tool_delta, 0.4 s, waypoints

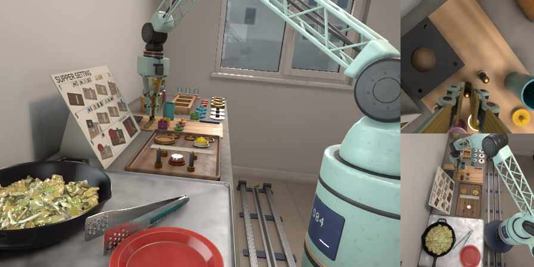R -198 319 1384, 0 100 0, 76 0 65, 12. Base. Camera 385, 2 28 96, 100 -9 0

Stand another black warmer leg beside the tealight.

R460481457500500500496 B500500500
